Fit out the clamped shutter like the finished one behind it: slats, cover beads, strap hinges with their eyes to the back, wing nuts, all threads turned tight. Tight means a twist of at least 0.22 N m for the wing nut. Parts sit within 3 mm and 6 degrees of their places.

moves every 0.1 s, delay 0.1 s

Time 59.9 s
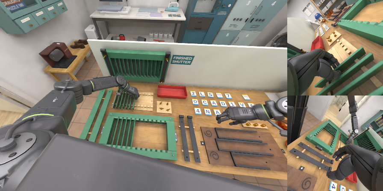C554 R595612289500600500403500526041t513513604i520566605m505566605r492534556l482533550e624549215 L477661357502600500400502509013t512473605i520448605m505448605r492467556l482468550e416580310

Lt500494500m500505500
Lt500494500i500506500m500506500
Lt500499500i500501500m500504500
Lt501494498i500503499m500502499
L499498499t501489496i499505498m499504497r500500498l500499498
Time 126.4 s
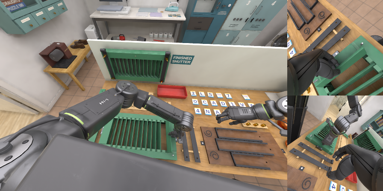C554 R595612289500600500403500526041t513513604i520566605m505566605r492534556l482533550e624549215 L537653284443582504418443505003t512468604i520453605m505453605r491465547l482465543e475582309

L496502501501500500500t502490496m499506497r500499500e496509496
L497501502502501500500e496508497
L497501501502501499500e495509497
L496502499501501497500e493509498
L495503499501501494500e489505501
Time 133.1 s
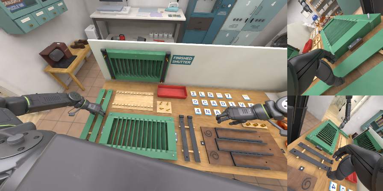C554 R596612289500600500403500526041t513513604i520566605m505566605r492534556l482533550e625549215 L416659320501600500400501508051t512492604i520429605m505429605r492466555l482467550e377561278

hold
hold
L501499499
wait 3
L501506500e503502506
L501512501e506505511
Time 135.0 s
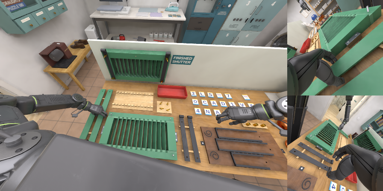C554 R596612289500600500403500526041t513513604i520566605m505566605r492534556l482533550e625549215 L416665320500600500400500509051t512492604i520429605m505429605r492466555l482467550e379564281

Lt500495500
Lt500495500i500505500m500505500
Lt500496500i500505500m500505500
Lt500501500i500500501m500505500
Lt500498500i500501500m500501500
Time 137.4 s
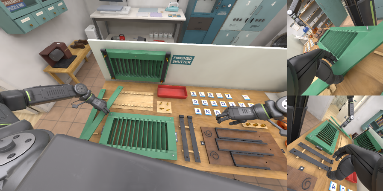C554 R596612289500600500403500526041t513513604i520566605m505566605r492534556l482533550e625549215 L429647320501600500407501537038t513486604i521436606m505435605r491465547l482465543e378559281

L536500497501523499500e519509528
L536499497501523499500
L535499498500523500500
L535499498500523500500
L536499498501522499500
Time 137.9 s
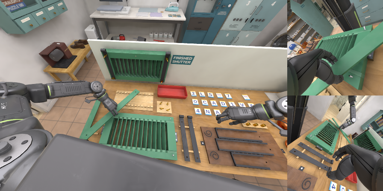C554 R596612289500600500403500526041t513513604i520566605m505566605r492534556l482533550e625549215 L445647319502600500426501567038t513486604i521436606m505435605r491465547l482465543e386563293

L536499497501522499500
L535499497501522499500
L535499497500523499500e535508528
L535499498500523499500e536505527
L535499498501523500500e539503527
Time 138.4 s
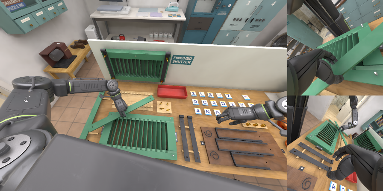C554 R596612289500600500403500526041t513513604i520566605m505566605r492534556l482533550e625549215 L461647318503600500453501588038t513486604i521436606m505435605r491465547l482465543e398568304

L535499497501523500500e543499527
L536499497501523499500e546493527
L535499497500523499500e549487526
L535499498501522499500e553486524
L533500498501521499500e553486520
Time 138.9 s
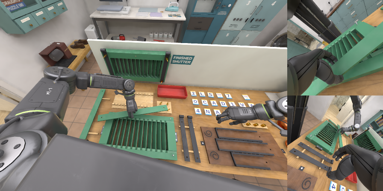C554 R595612289500600500403500526041t513513604i520566605m505566605r492534556l482533550e625549215 L477647317504600500486501599038t513486604i521436606m505435605r491465547l482465543e417566316

L525508498501516500500
L514515498500510500500
L505514499500505500500
hold
hold
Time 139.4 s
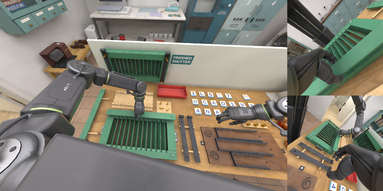C554 R595612289500600500403500526041t513513604i520566605m505566605r492534556l482533550e624549215 L486651317503600499509501600038t513486604i521436606m505435605r491465547l482465543e432565321

hold
hold
L499502498501499500500
L498504498
L497507498
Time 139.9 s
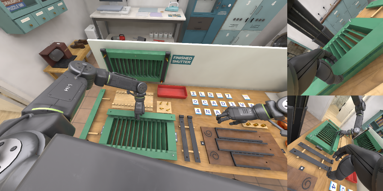C554 R595612289500600500403500526041t513513604i520566605m505566605r492534556l482533550e624549215 L487651317504600500509500600038t513486604i521436606m505435605r491465547l482465543e433566321

L497507499
L498506499
L499503499
L499501498
L499501497
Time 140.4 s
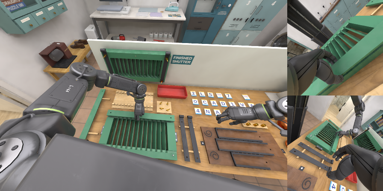C554 R595612289500600500403500526041t513513604i520566605m505566605r492534556l482533550e624549215 L486654317504600500508500600038t513486604i521436606m505435605r491465547l482465543e433567320

L499501497
L499501496
L499501496
L498501496
L499500497
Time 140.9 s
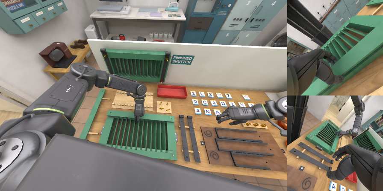C554 R595612289500600500403500526041t513513604i520566605m505566605r492534556l482533550e624549215 L486654316503600500508500600038t513487604i520437606m505436605r491465547l482465543e433568320

hold
hold
L499499500
hold
hold
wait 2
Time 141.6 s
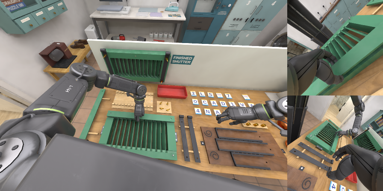C554 R595612289500600500403500526041t513513604i520566605m505566605r492534556l482533550e624549215 L486655316504600500508500600038t513487604i520436606m505436605r491465547l482465543e433568320

Lt502483497i499507498m499507498r500499500
L498500499
hold
hold
hold
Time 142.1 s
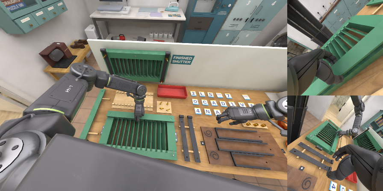C554 R595612289500600500403500526041t513513604i520566605m505566605r492534556l482533550e624549215 L486655316504600500508500600038t513487604i520436605m505436605r491464547l482465543e433568320

L499502499
L499506499501500499500
L498509499
L498509499
L498506499
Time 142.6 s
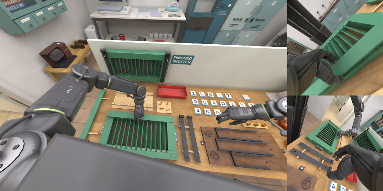C554 R595612289500600500403500526041t513513604i520566605m505566605r492534556l482533550e624549215 L486657315504600501508499600038t513487604i520436605m505436605r491464547l482465543e433569320

hold
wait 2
L499500499t501488499i499506500m500505499
Lt500496500i500502500m500502500e503498501
Lt500501500i500499500m500499500
Lt500501500m500498500
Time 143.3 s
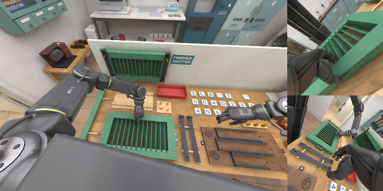C554 R595612289500600500403500526041t513513604i520566605m505566605r492534556l482533550e624549215 L486658315504600501508499600040t513488605i520436605m505436605r491464547l482465543e433570319

Lt500501500i500498500m500498500
Lt500502500i500497500m500497500
Lt500504500i500495500m500494500r500501501l500500501
Lm500493500r500500503l501502502
Lt500502500i500497500m500494500r500501503l500502504
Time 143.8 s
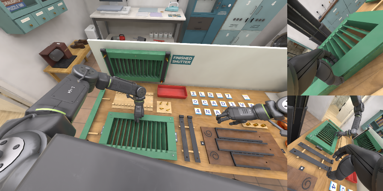C554 R595612289500600500403500526041t513513604i520566605m505566605r492534556l482533550e624549215 L486659315504600501508499600047t512492605i520432605m505431605r491464548l482465543e434569320

Li500498500m500496500r500502504l500501503
Lr500501505l500500502
Lm501498500r500501504l501500501
L499497499m501499500r500500503l501500501
L499486499m501500500l500500501
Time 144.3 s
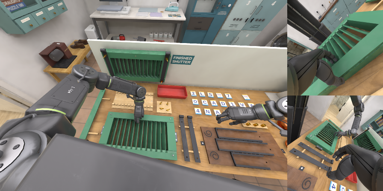C554 R595612289500600500403500526041t513513604i520566605m505566605r492534556l482533550e624549215 L486658315504600501508499600053t512493605i520429605m505426605r491466554l482467547e434569320

L497474500500499500500m500502500r500500501l500500501
L487469500500494500500r500500501l500500501
L475472501500488500500m499502500l500500501e464479496
L465482501499482500500l500500501e457484491
L459492502499479500500m500501500l500500501e456490487
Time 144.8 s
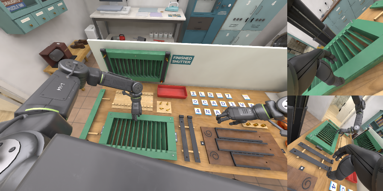C554 R595612289500600500403500526041t513513604i520566605m505566605r492534556l482533550e624549215 L481648316504600502500498600052t512493605i520429605m505428605r491466555l482467548e426563320

L457498502499478500500l501500501e454494482
L456500502499478500500e456495480
L457500502499478501500
L456500502499478501500l500500501
L457499502499478501500
